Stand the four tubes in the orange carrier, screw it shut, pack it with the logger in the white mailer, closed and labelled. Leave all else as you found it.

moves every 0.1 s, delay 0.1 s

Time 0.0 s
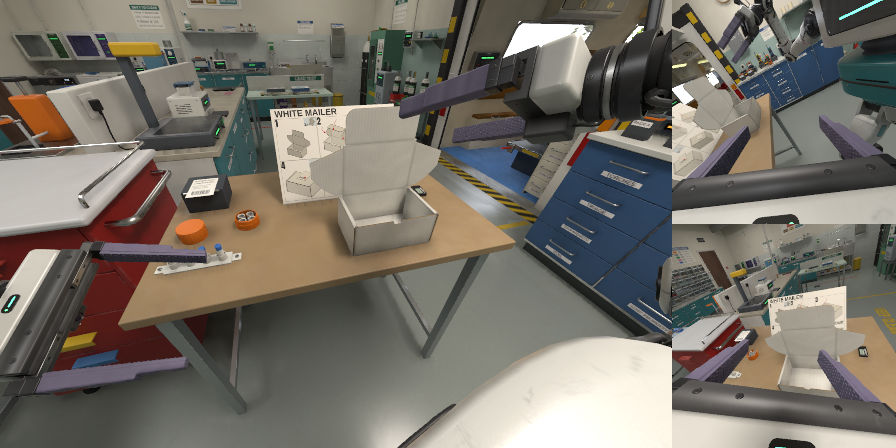C538 R540524346447538576584539539128e620560290 L454568294593528523513531406128e390585212 E470538

hold
B500500496
B500500485
B500500470
R501500500 B500500456
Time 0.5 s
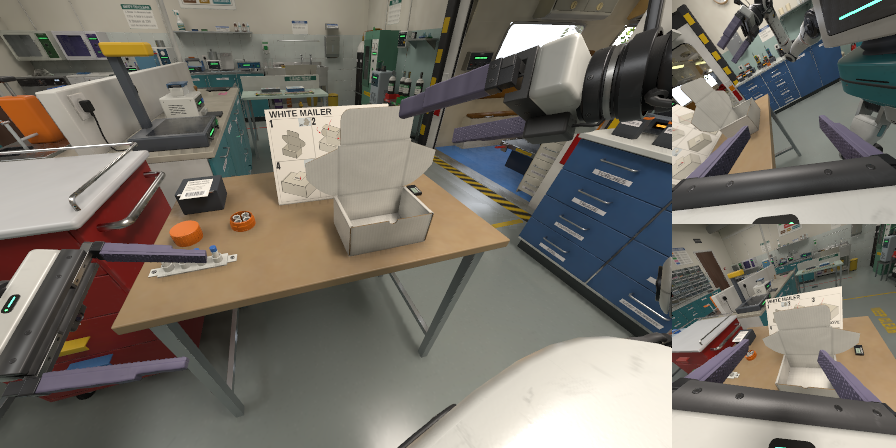C538 R540524346447538576584539539128e619560291 L455568294593528523513531406128e390585211 E470538

R502500500 L501500501 B500500444
B500500435
B500500430
B500500428
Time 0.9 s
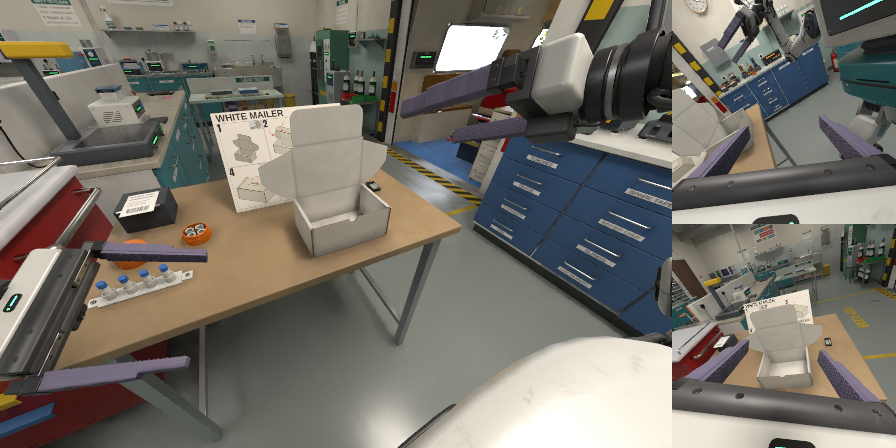C538 R541524346447538576584539539128e617560293 L455568294593528523513531406128e390585209 E470538

B500500430
B500500434
B500500442
B500500452
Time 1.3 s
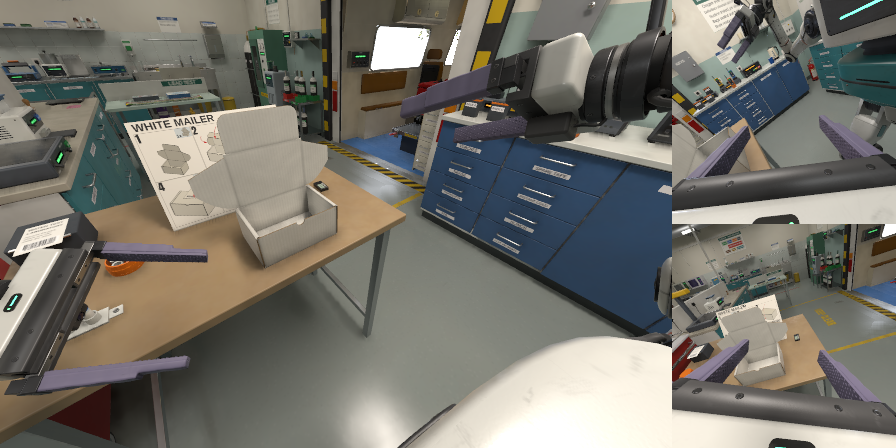C538 R541524346447538576583539539128e618560292 L455568294593528523513531406128e390585210 E470538

B500500465
R499500500 B500500480
L499500499
R498500500
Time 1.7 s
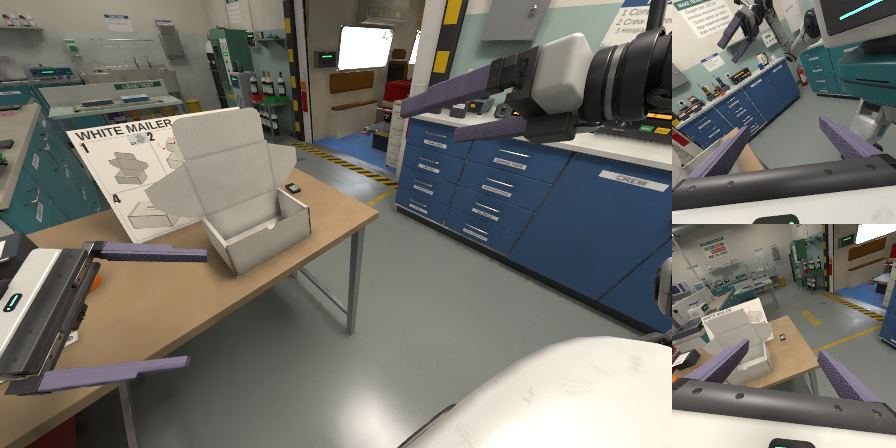C538 R540524346447538576583539539128e619560290 L455568294593528523513531406128e390585212 E470538

hold
hold
hold
E505500
E523499
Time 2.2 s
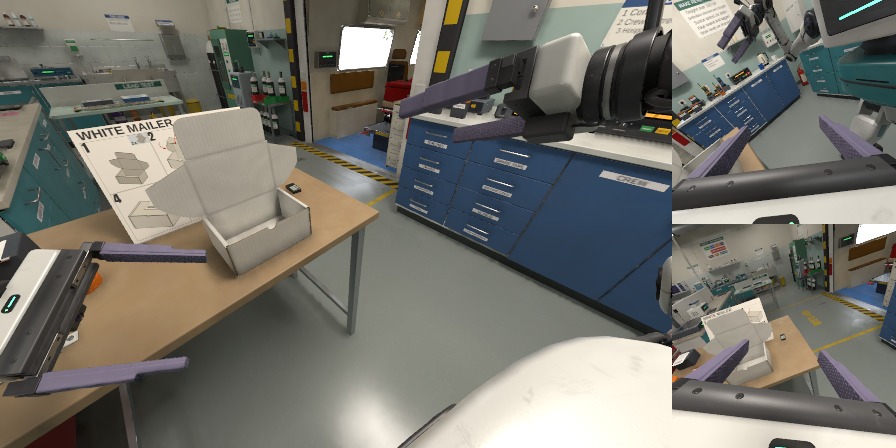C538 R540524346447538576584539539128e620560290 L455568294593528523513531406128e390585212 E470538

E552498
E585497
E615497
E635496
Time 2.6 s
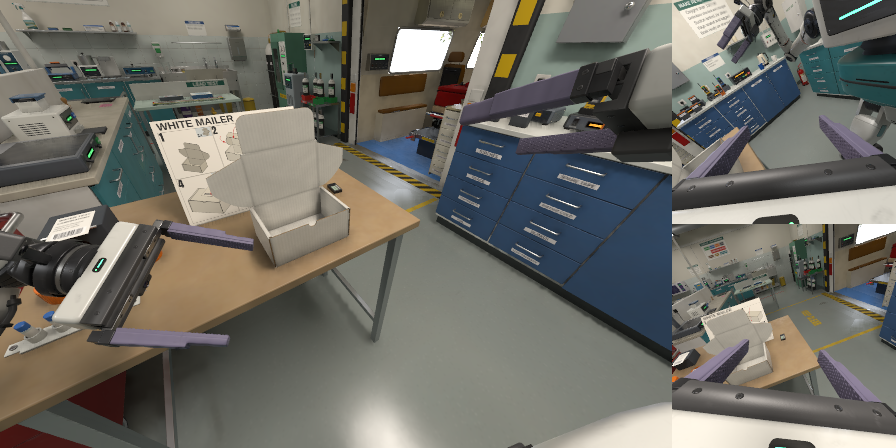C537 R567525333467538586590539518128e631560260 L472569303596528500491531406128e390585239 E484537

E644496
E640496
E623496
E595497
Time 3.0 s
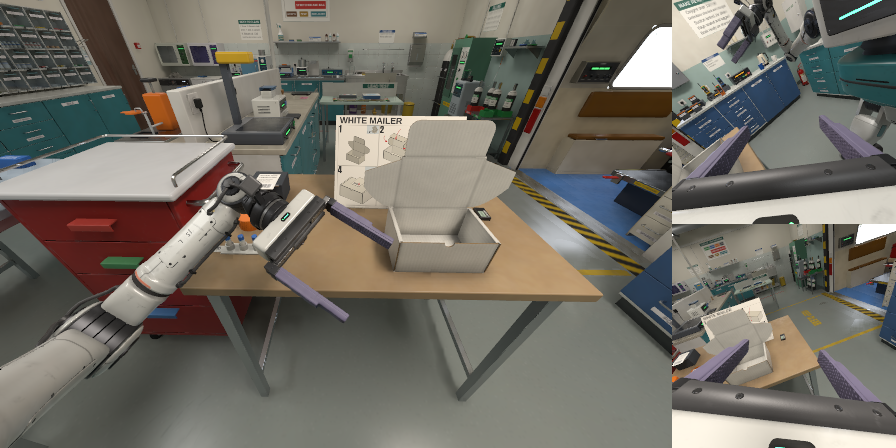C536 R616525275522538590584539463128e627560179 L520569305579528445438531428128e417585300 E519536

E560498
hold
hold
hold
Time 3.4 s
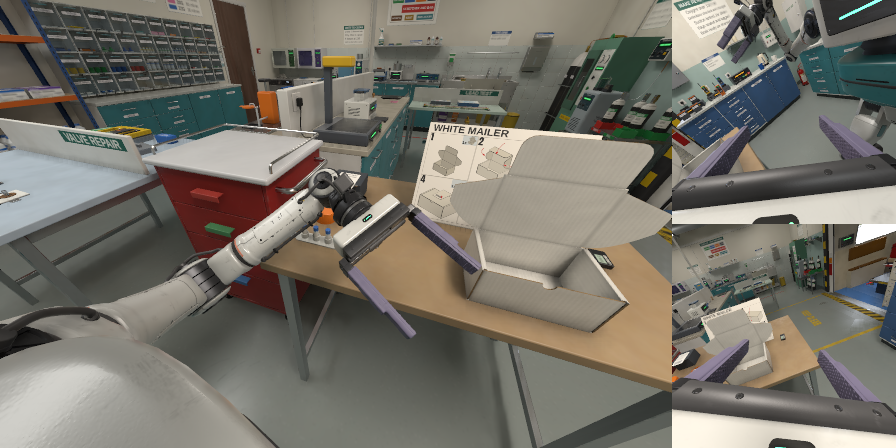C536 R625525243545538581572539442128e610561147 L540569297561528426421531447128e439585319 E534536

hold
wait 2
L491502514498491502460
L481505530497482504460
L474507540496476505460
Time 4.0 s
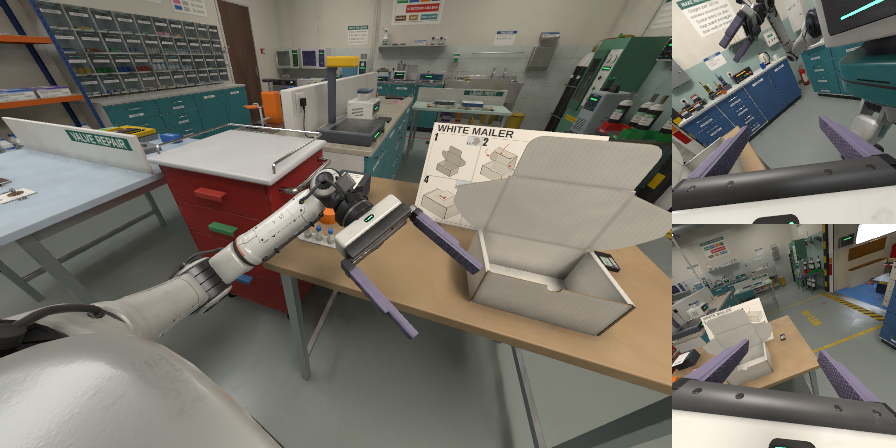C536 R625525242545538581571539442128e609561146 L539569299564528429424530443128e436585319 E535536

L473508545495473506460
L471509547494472506460
L469509547494472506460
L469509547495472507460
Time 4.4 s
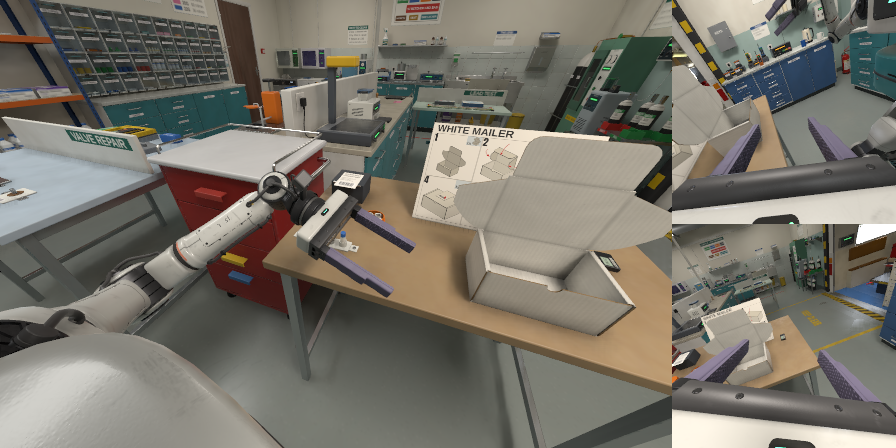C536 R625525242545538581571539442128e609561146 L528573318585531457450519416087e412581312 E535536

L469509548495472507460e459475478
L468509548495472506475e466477478
L466510548495472506500e472481478
L465510548495472507500
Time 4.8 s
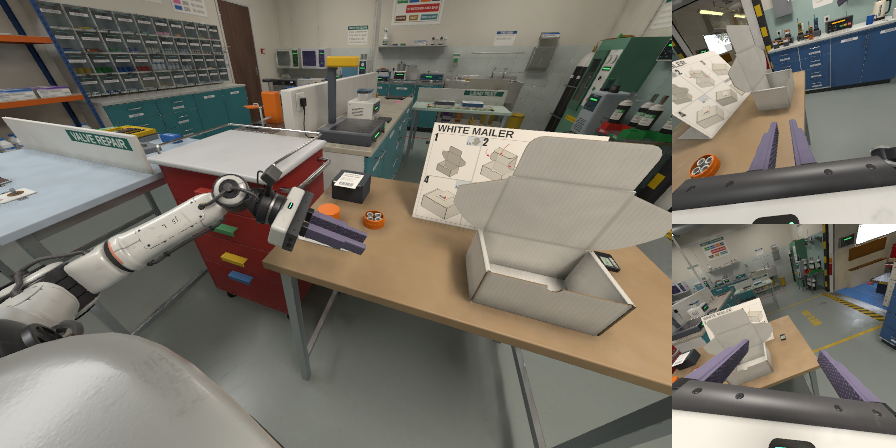C536 R625525242545538581571539442128e609561146 L514577339592537492488509401022e393571302 E535536

L465510547494472507500
L464510547495472506500
L463510548495471506500
L462511547495471507500
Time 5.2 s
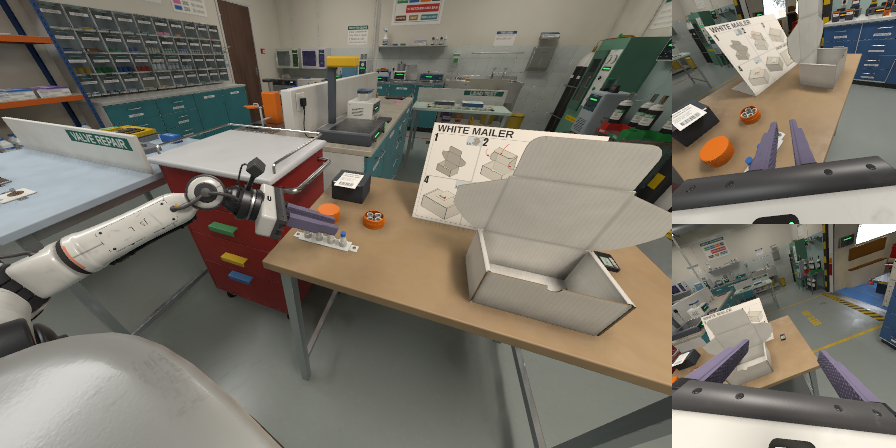C536 R625525242545538581571539442128e609561146 L499581360584547526529502404022e386565295 E535536

L464512544495473507500
L473517533496480505500
L483521519498488503500
L492522509499494501500
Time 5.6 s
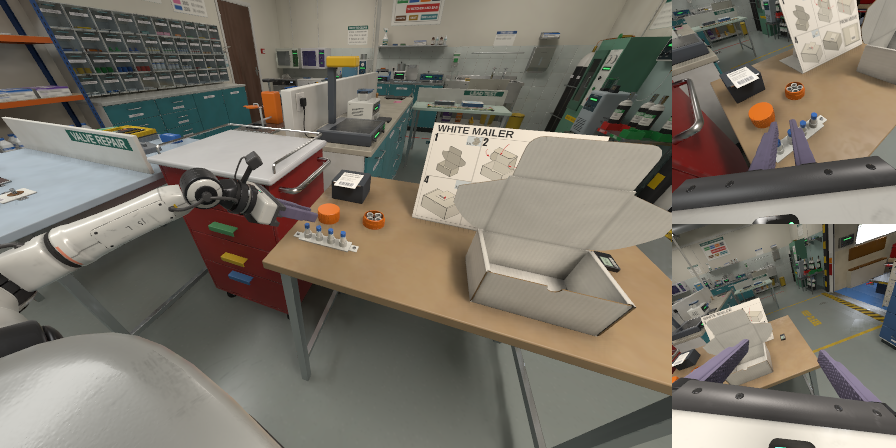C536 R625525242545538581571539442128e609561146 L485586378565556551561500421022e384561296 E535536

L497519503
L500512500
L500506499
hold
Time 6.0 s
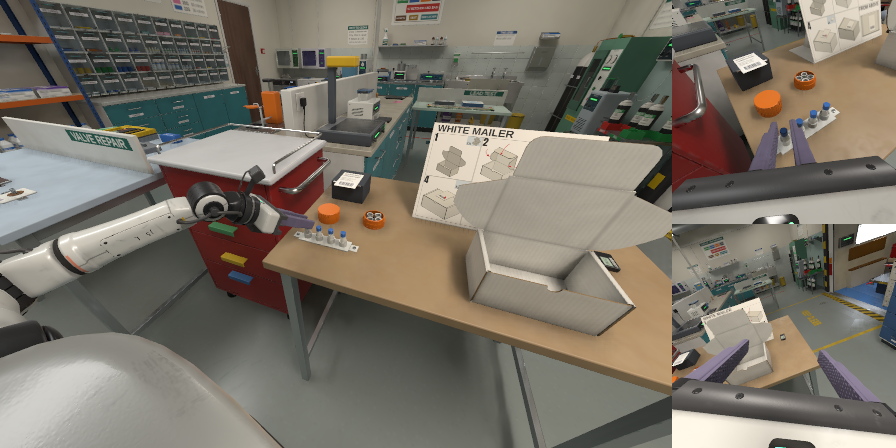C536 R625525242545538581571539442128e609561146 L483594380562557554566500424022e384563295 E535536

hold
hold
L500500500500500501488
hold
hold
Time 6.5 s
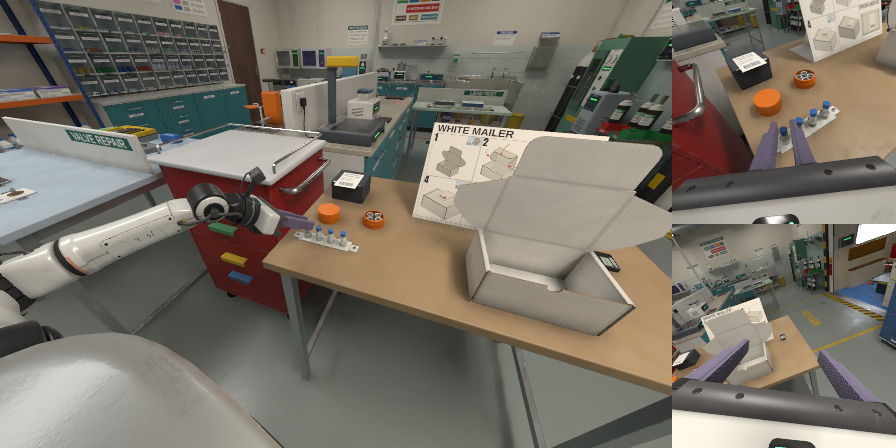C536 R625525242545538581571539442128e609561146 L483594380562557554566500425022e384563295 E535536

hold
hold
hold
L500494500
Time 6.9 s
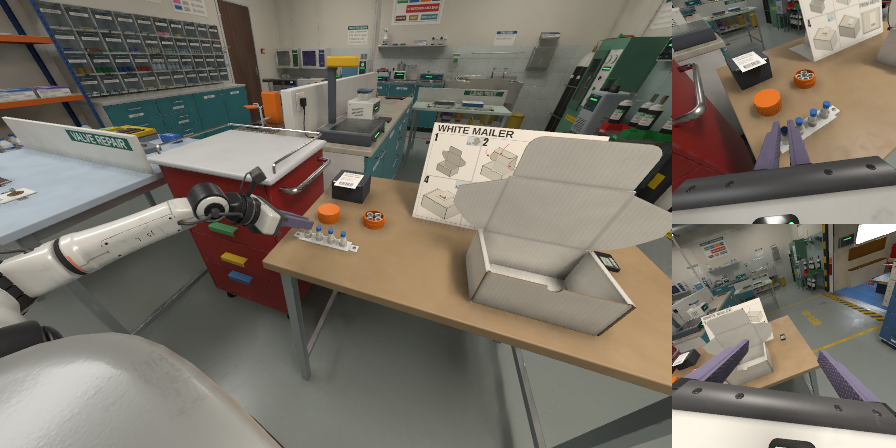C536 R625525242545538581571539442128e609561146 L483594380562557554566500424014e384562295 E535536

L500484500
L500475500
L500471500
L505470502501502496500
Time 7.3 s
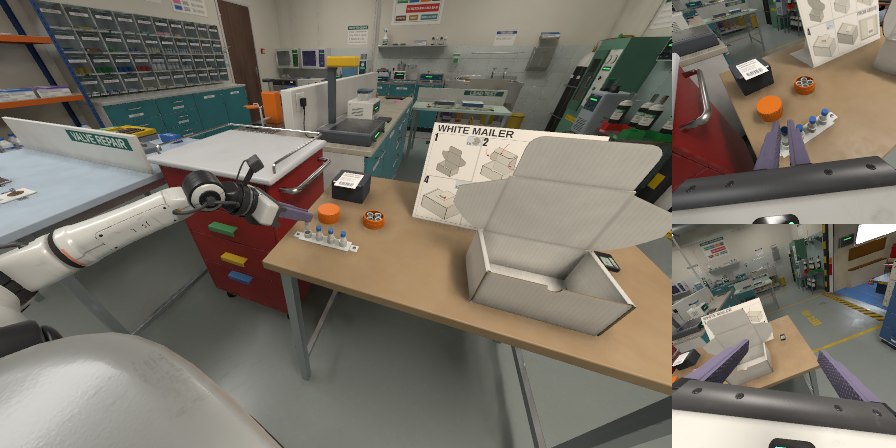C536 R625525242545538581571539442128e609561146 L483586380562557554566500424014e385561296 E535536

L514471505502506490500e501496504
L520476508503508487500e502494506
L522486509504508489500e503490509
L523493508505508491500
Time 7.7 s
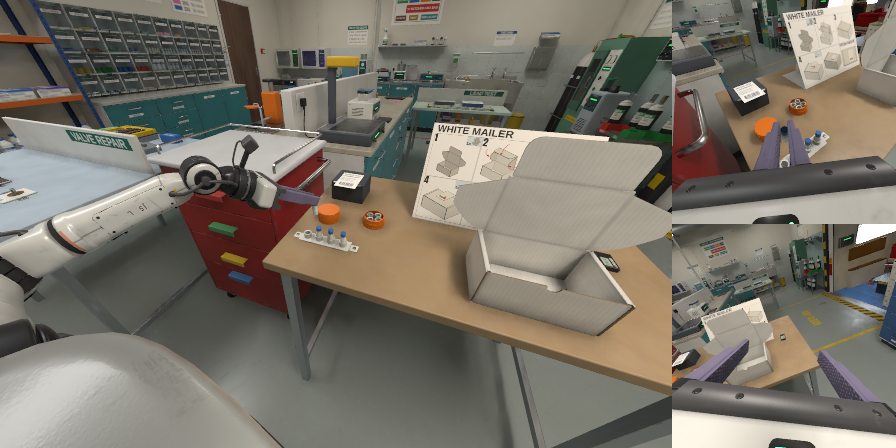C536 R625525242545538581571539442128e609561146 L490575382573547549558494419014e385558299 E535536

L523495507504507492500
L522496508504507492500
L518498509503506495500
L517501508502506497500
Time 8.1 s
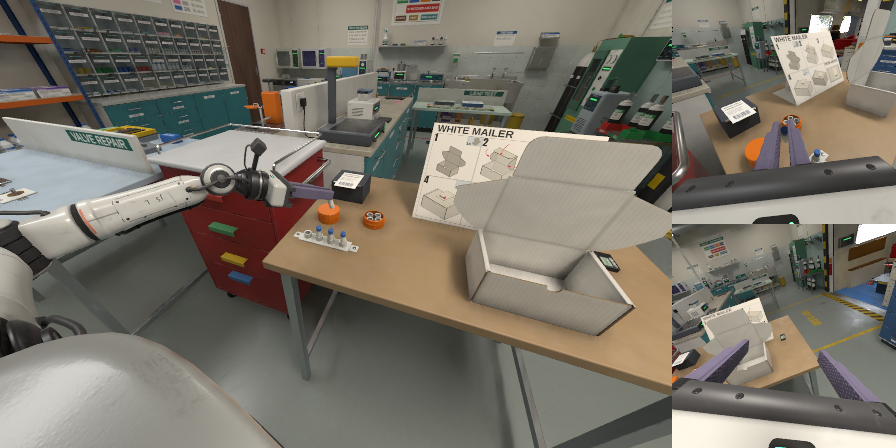C536 R625525242545538581571539442128e609561146 L499573386583535543548493413014e388553304 E535536

L519503505501507499500
L520504504501507500500
L519502505501507499500
L520503506501507500500
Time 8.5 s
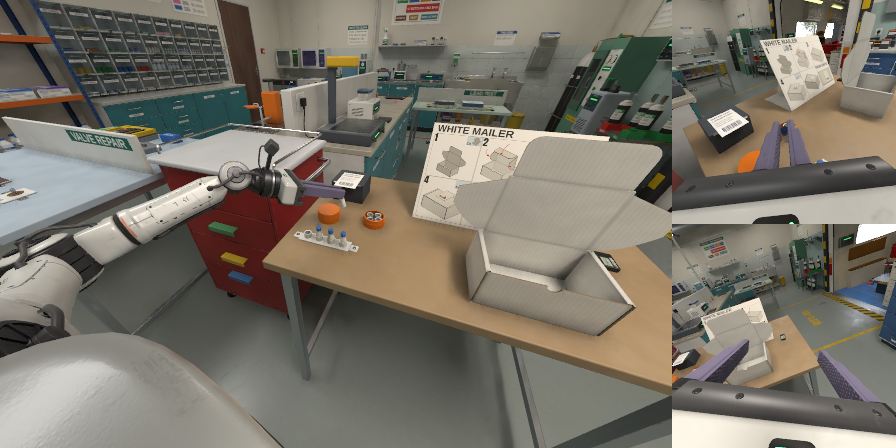C536 R625525242545538581571539442128e609561146 L507574388588533535539494408014e396563310 E535536

L530507510501512503500e546526523
L542510513500517507500e567520534
L549512513500518513500e576500539
L547509513501516518500e576477537
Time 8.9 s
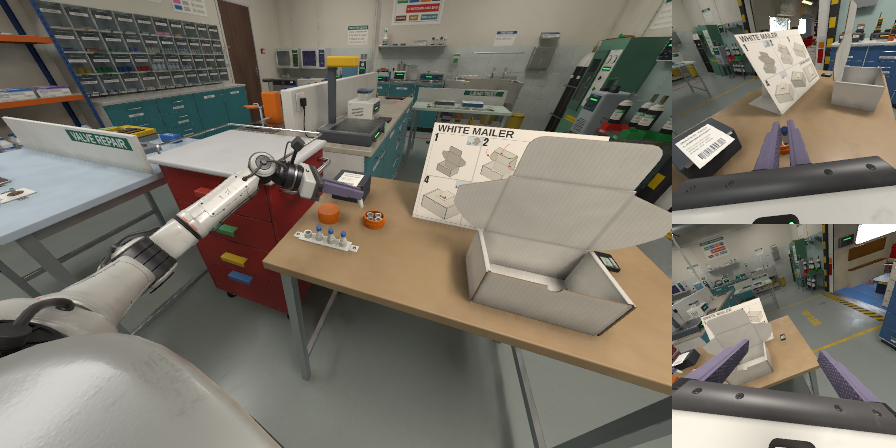C536 R625525242546538581571539442128e609560146 L522578392591538516519496402014e416573319 E535536

L541506513501511517500
L534504512501506512500
L521503510501502506500
L509501506
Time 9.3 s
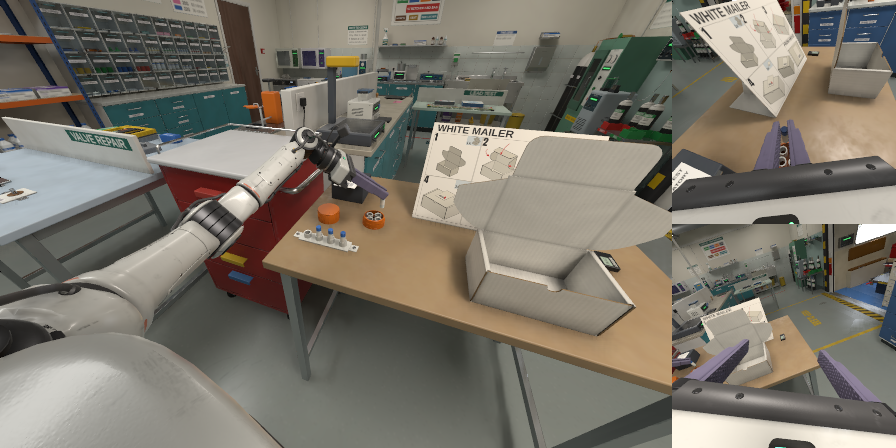C536 R625525242546538581571539442128e609560146 L540581397583556502503499400014e446562332 E535536

hold
hold
hold
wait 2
L496508496
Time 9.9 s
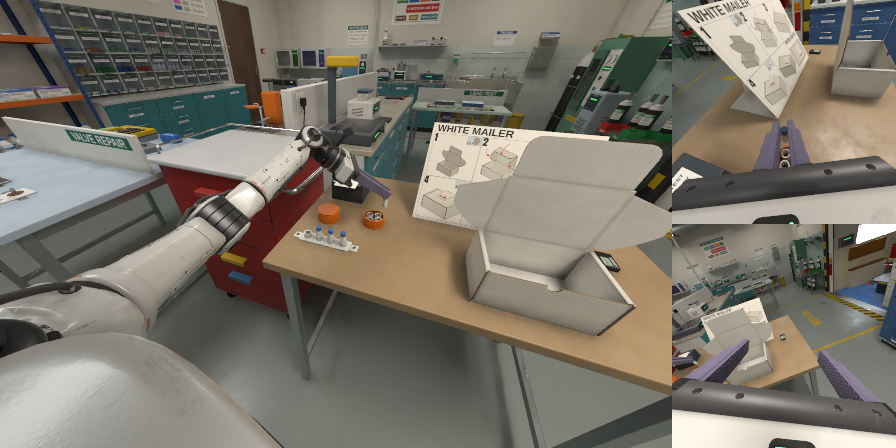C536 R625525242545538581571539442128e609561146 L541581398582557503504500400014e449560332 E535536

L492516493
L493518494500500500500
L496517496
L498515497
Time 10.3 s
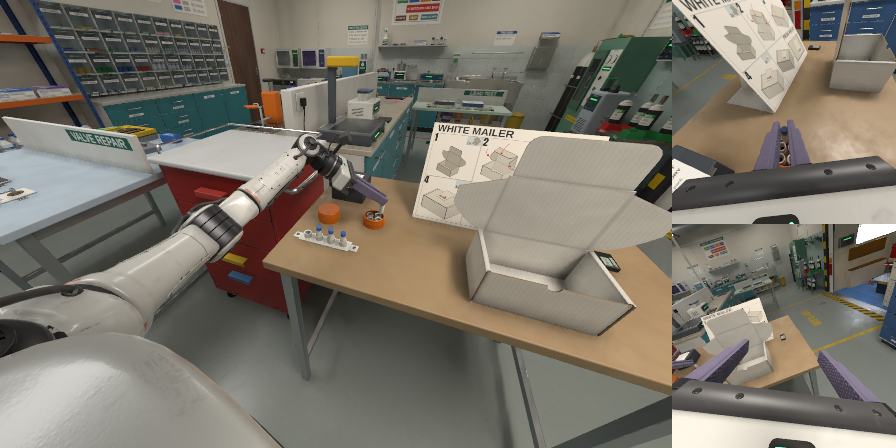C536 R625525242545538581571539442128e609561146 L538586396582557503504500400014e445564331 E535536

L499514499
L500514499
L500517499
L500517498
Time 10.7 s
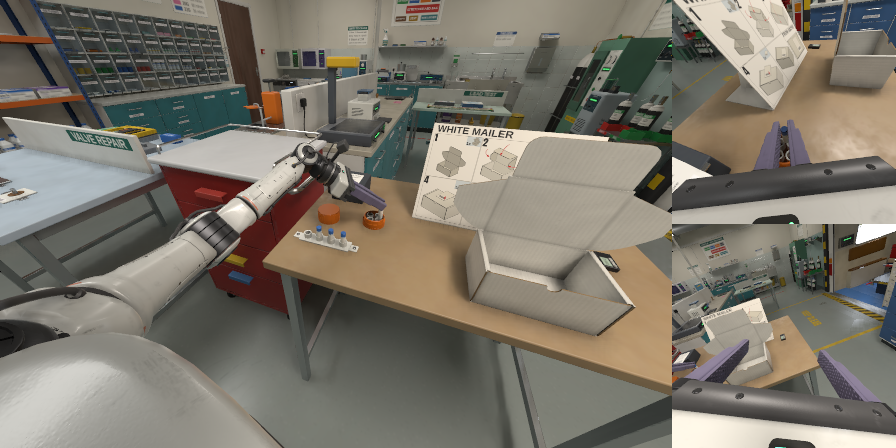C536 R625525242545538581571539442128e609561147 L538589396583555504504501400014e444567330 E535536

hold
hold
hold
L500506498
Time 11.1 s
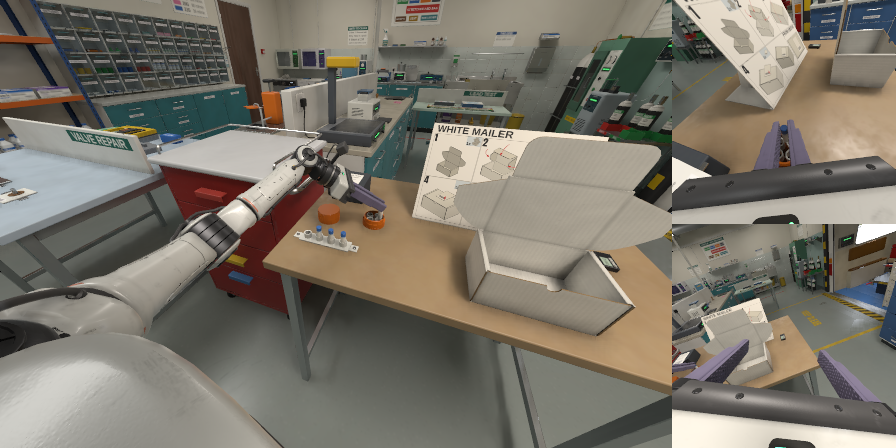C536 R625525242545538581571539442128e609561147 L538590396584555504504501400014e444568330 E535536

L500497499
L499488501
L499480505
L498484509
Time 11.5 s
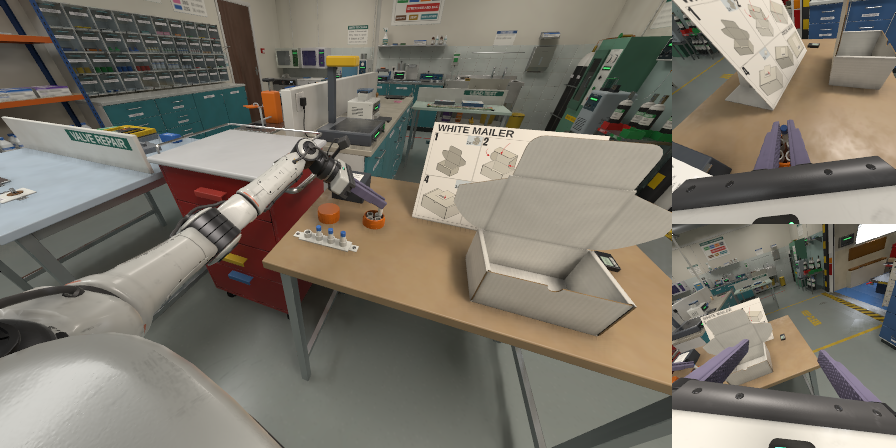C536 R625525242545538581571539442128e609560146 L538587396582557503504500400014e444565330 E535536

L499491511
L499496508
hold
hold
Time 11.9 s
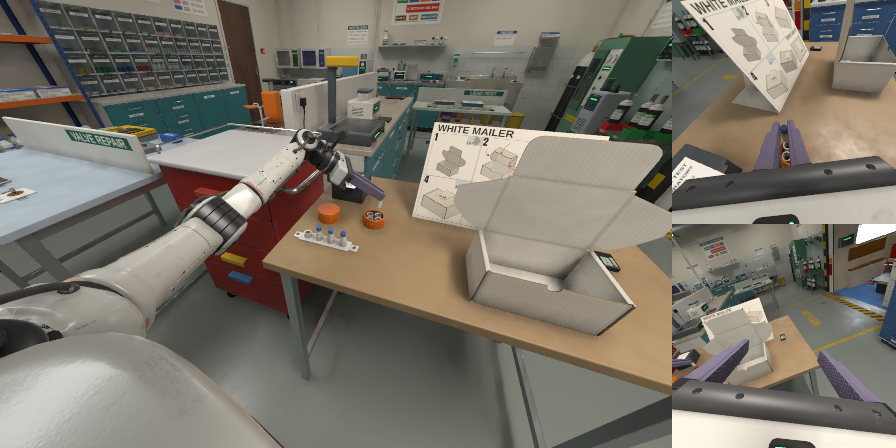C536 R625525242545538581571539442128e609560146 L537583399582557503504500400014e448560332 E535536

L500504500
L500507501
L500509500
L500510500
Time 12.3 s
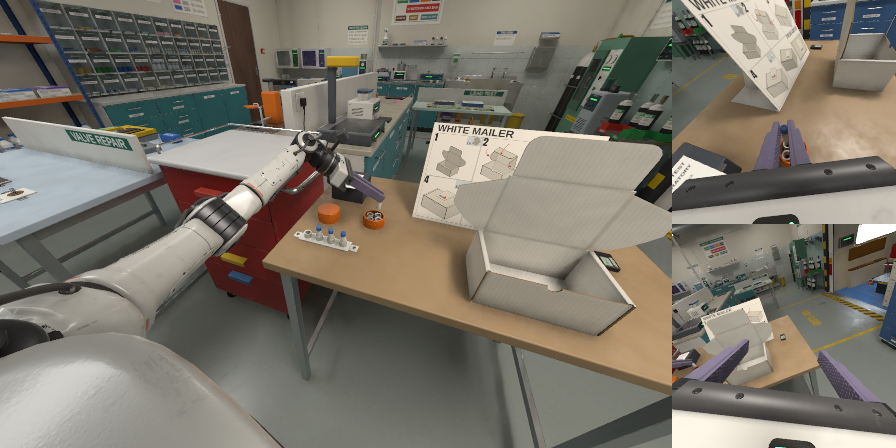C536 R625525242545538581571539442128e609561146 L537585400582557503504500400014e448561332 E535536

L500509500
L500507500
L500504500
hold
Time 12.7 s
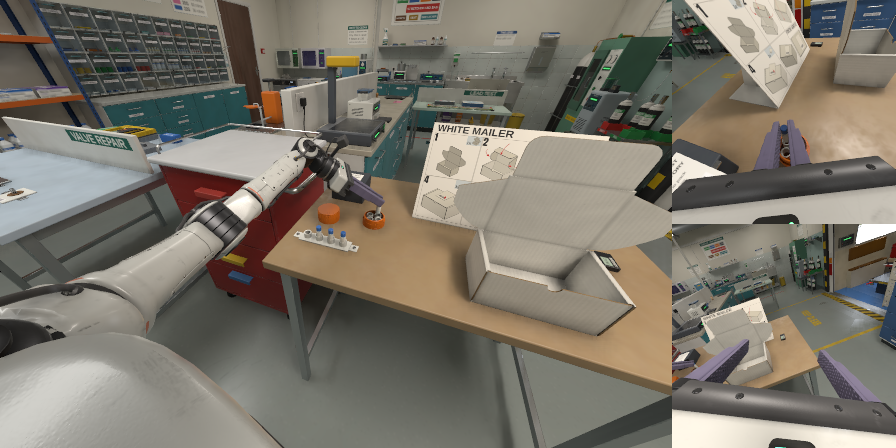C536 R625525242545538581571539442128e609561146 L537589399582557503504500400014e448563331 E535536

hold
hold
L500504500
L500507500
L500510500
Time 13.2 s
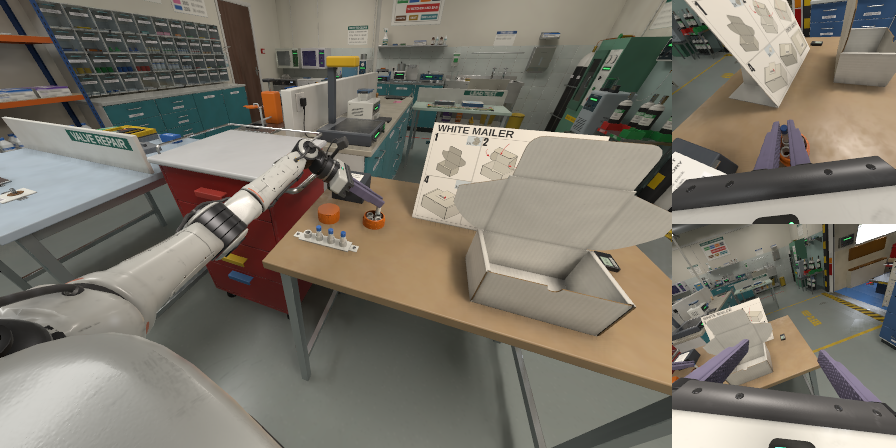C536 R625525242545538581571539442128e609561146 L537590399582557503504500400014e448563331 E535536

L500510500
L500510500
L500508500
L500505500
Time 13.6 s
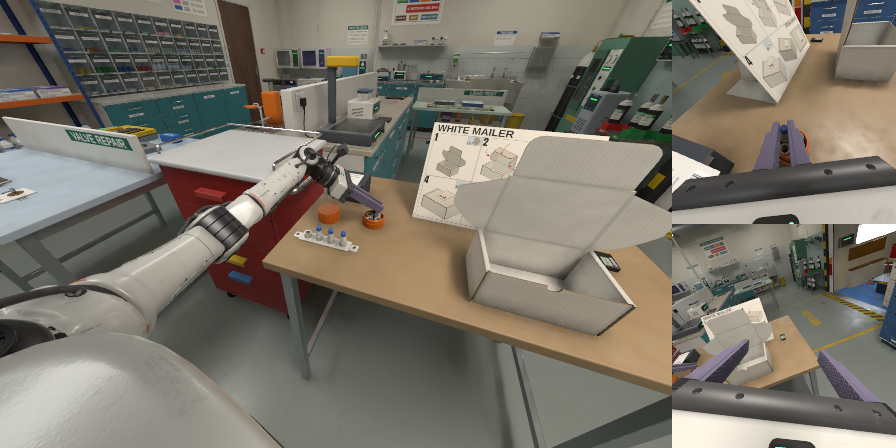C536 R625525242545538581571539442128e609561146 L537594399582557503504500400014e448565331 E535536

hold
hold
L500500500500500500510
L500500500500500500509
hold
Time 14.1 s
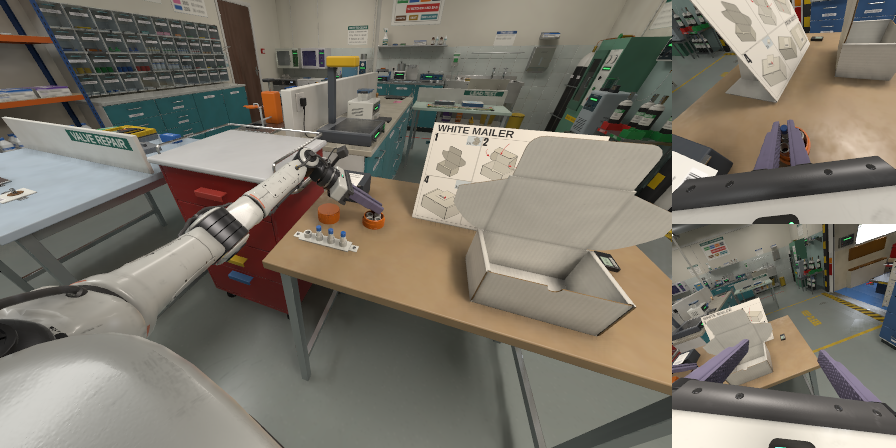C536 R625525242545538581571539442128e609561146 L537595399582557503504500400015e448565331 E535536

hold
L500499500
L500496500
L499491500
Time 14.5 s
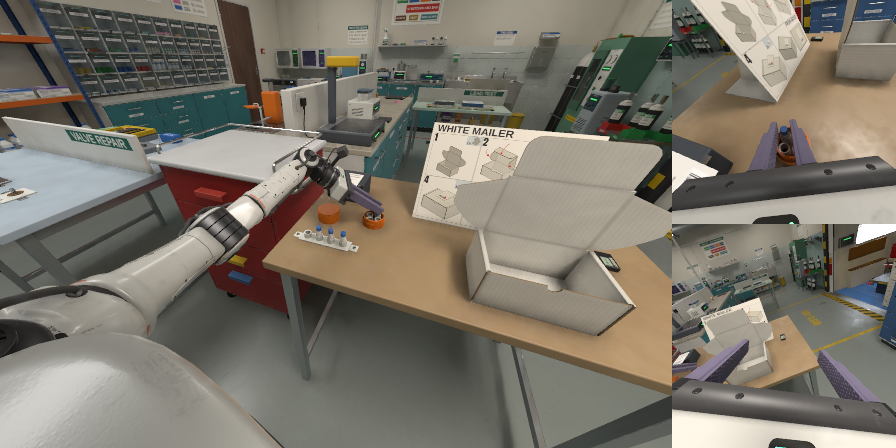C536 R625525242545538581571539442128e609561146 L537595399582557503504500400023e448565331 E535536

L495480499500499502500
L488470497500497505500
L473471493501492508500
L460479489502487510500
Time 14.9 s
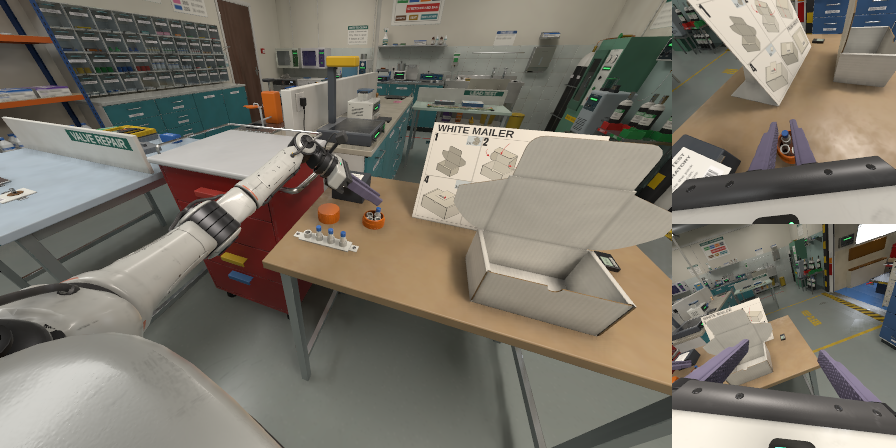C536 R625525242545538581571539442128e609561146 L533585399579561506508501400023e445562331 E535536

L452487486503484507500e441503485
L450492483503481502500
L451498480503480497500
L454502476503480493500
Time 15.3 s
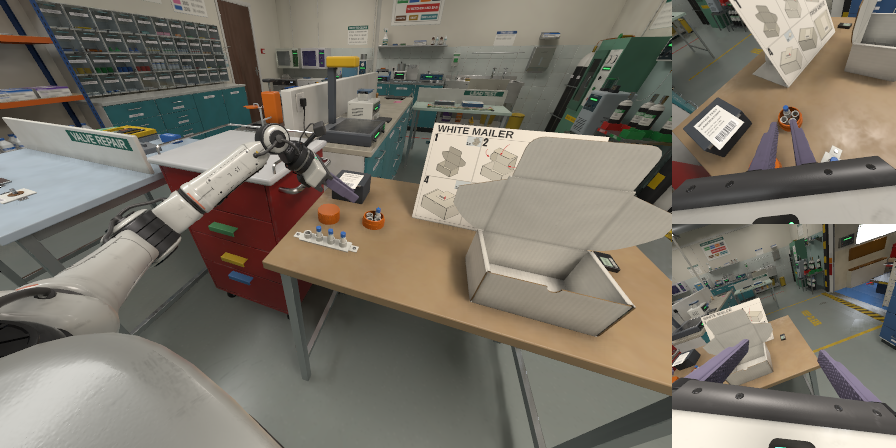C536 R625526242545538581571539442128e609561146 L512580393569566530534507406023e419563325 E535536

L459507472502483491500
L466512469499489492500
L473518472497493494500
L482522481497496496500e485452482
